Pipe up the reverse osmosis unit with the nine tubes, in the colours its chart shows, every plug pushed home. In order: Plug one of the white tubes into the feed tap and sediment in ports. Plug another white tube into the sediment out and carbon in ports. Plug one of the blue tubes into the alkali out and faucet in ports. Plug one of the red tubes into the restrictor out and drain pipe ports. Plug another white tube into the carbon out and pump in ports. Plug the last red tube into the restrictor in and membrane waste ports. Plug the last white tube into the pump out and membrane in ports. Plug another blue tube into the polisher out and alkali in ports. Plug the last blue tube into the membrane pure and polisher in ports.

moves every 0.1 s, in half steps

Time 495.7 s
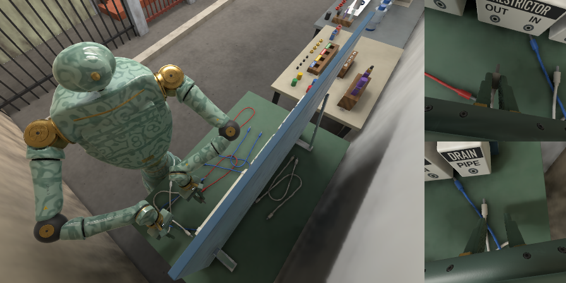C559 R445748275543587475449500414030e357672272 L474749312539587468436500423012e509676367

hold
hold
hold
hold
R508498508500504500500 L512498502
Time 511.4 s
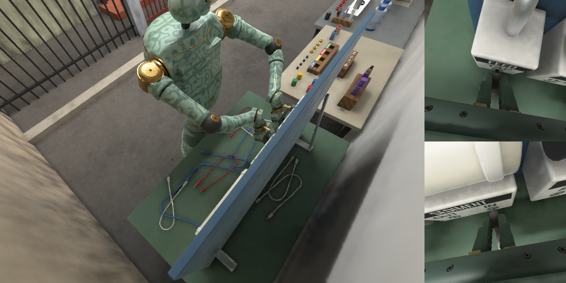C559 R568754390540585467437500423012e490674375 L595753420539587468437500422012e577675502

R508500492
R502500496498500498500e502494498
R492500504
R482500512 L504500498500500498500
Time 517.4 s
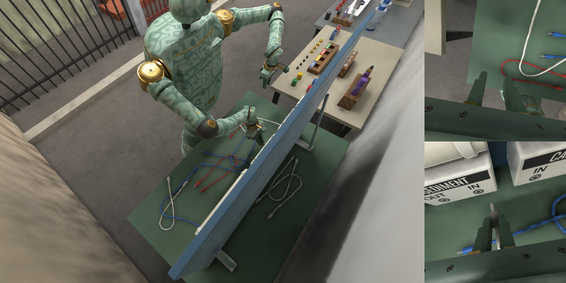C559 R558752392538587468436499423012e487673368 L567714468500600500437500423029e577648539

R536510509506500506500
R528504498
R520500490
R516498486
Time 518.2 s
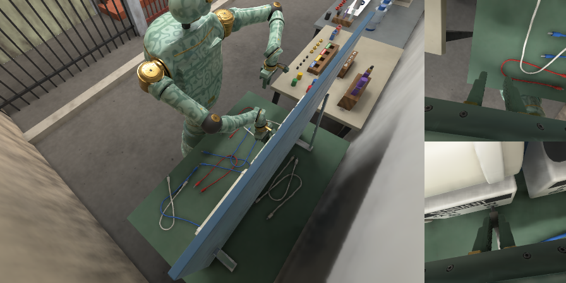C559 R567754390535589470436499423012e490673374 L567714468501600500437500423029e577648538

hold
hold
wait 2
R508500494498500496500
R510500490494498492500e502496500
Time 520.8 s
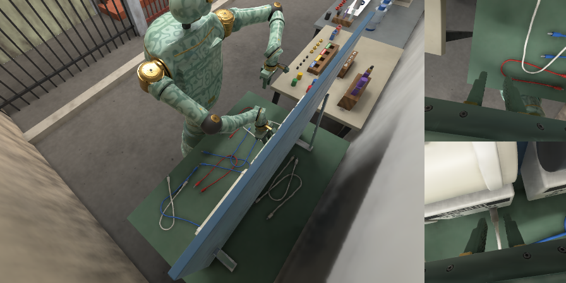C559 R566749390536589471437500423029e490671372 L567714467500600500437500423029e577648538

R452442511504500506500e487460454 L482500480e512498474
R432438507506500510500e475456442 L469500462
R414440501510500514500e465456437 L453498441
R398446496512500518500e455456433 L439500425
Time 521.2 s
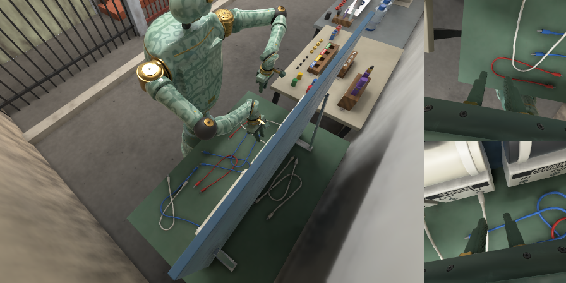C559 R551736391530592476437500422029e485662360 L559714458501600500437501423029e581649529

R392450490514502520500 L431500417
R390454488514502520500 L433498419498502502500
R388454490516500520500 L445498433
R388452490516500522500 L457498451
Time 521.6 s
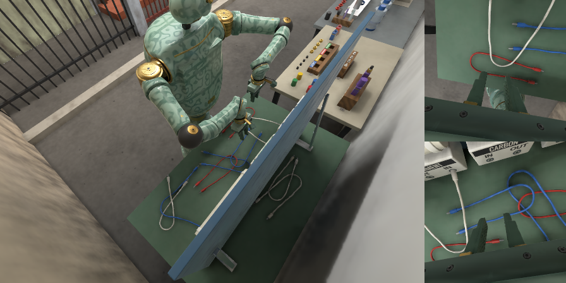C559 R528726389518598487437501423029e472654347 L547714443500600500436500423029e584650506

R388452490514500522500 L474498470
R390454490514500520500 L488500486
R402460492514502518500
R418466493512502516500
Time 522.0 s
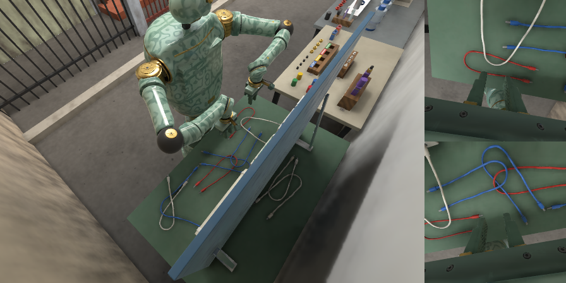C559 R507717387506600497436501423029e457646338 L544714440500600500436500423029e584651499

R440476495508500514500
R462484497504500510500
R482492498502500506500
hold
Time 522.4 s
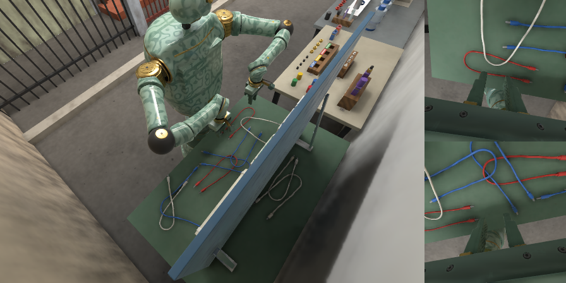C559 R500714386500600500436500423029e450642335 L544714440500600500436500423029e584651500

R498500500
hold
hold
B500495495
B501487487
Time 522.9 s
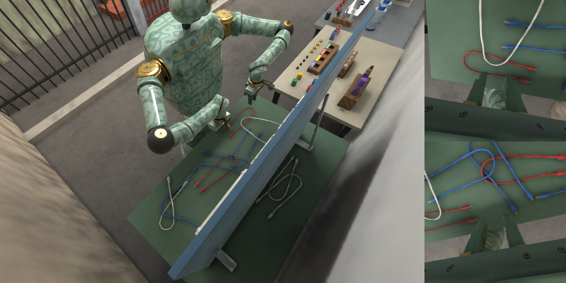C559 R498714385500600499435499424029e449642335 L544714438500600500435499424029e584651498

B502478477
B502468467
L496498496 B502460459
B502453453
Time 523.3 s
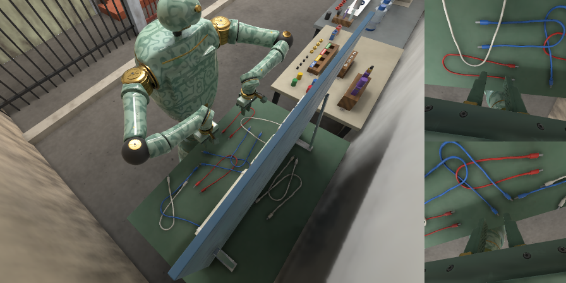C559 R481714369500600500428500431029e430642326 L531714418500600500428500431029e579651477

B502448447
B502444443
B503442441
B503441440
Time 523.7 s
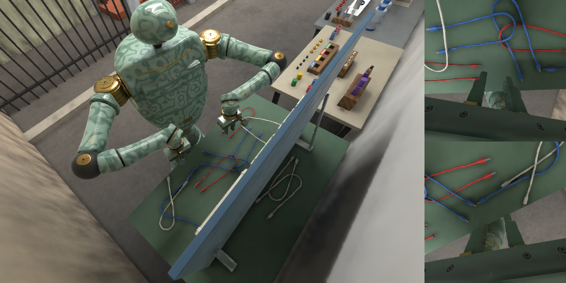C559 R449714348500600500417500444029e392642315 L507714387500600500417500444029e565651439

B502442441
B502445444
B502450449
B502457456
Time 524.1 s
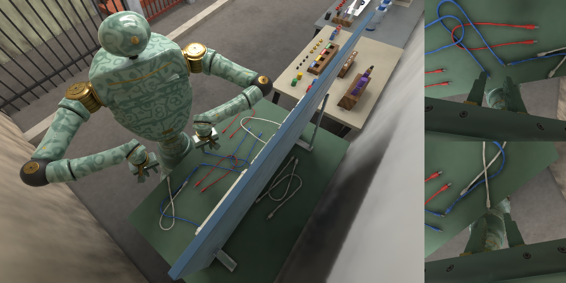C559 R416714334500600500409500458029e354642310 L479714363500600500409500458029e544651403

B502464463
B502472472
B501481481
B501491491
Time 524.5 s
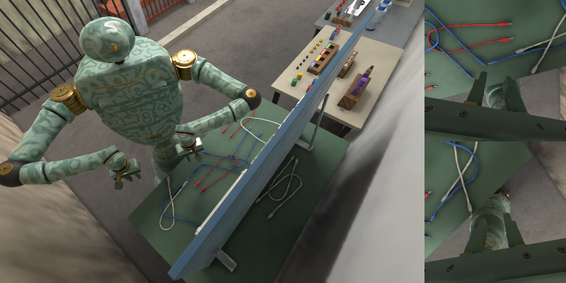C559 R400714329500600500406500465029e333642310 L465714354500600500406500465029e531651386

hold
hold
hold
hold
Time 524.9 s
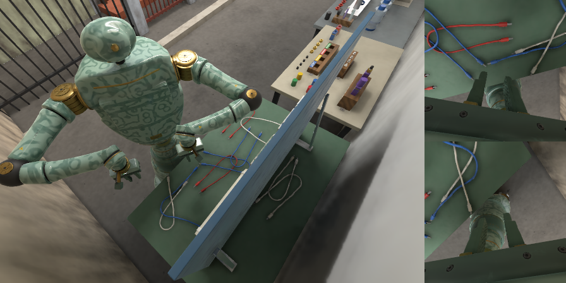C559 R400714329500600500406500465029e332642310 L466714354500600500406500465029e530651386

R498500502498494500500 L494500500500506500500
R500500502496486498500 L494504498498514500500
R500502504494476496500 L490510496496524498500
R498504504494466496500 L484512494494534498500
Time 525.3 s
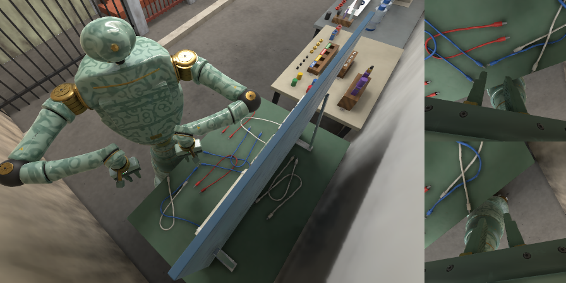C559 R400715330502600497412500453029e332643310 L464716353500600498402500478029e529652385

R498504504492456494500 L478514492492546498500
R498504506490450492500 L476518492492552498500
R498506508490446490500 L476520492490554500500
R498506506490446490500 L476518490490554500500
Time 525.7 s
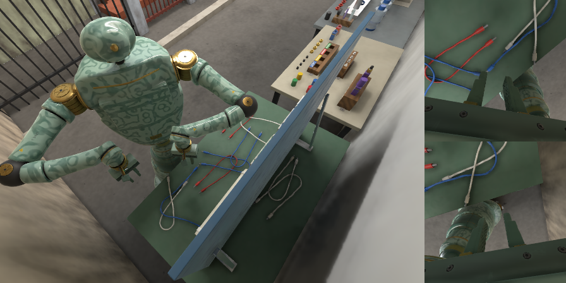C559 R400716331510599492435501424029e328647312 L459720351499600492401500516029e527657383

R498506506492446490500 L476518490490554502500
R500506506492446488500 L474518492492554502500
R498506506494446488500 L476520494492554504500
R496504508496446488500 L476520492492554504500e494534510
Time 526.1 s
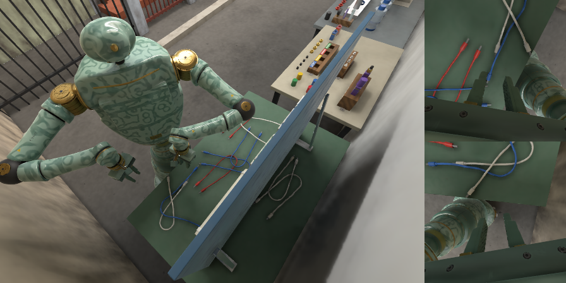C559 R400717332521598494471500404029e320651315 L454724349492599488416500554029e525663383

R496504508496448486500 L476518492492554504500
R496504508498448486500 L474518492494554506500
R496504510500446486500 L476520492494554506500
R496504510500446486500 L476520494494556508500
